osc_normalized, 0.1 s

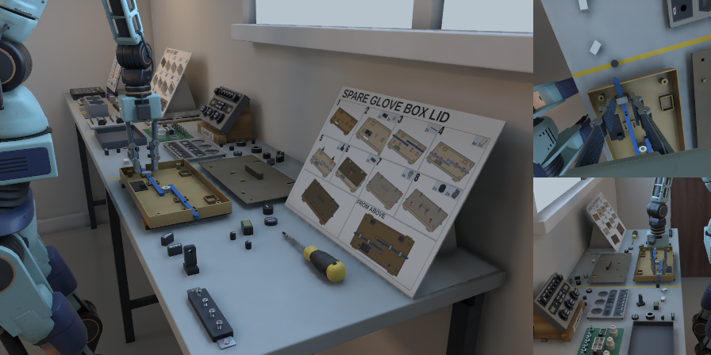R 316 91 50, 0 0 -100, 100 0 0, 32. Base. Camera 87 -1110 422, 41 85 -33, 90 -44 -1

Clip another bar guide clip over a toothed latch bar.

[-0.006, 0.014, 0.064, 0.000, 0.000, 0.048, 0.54, 0.000, 0.000, 0.000]
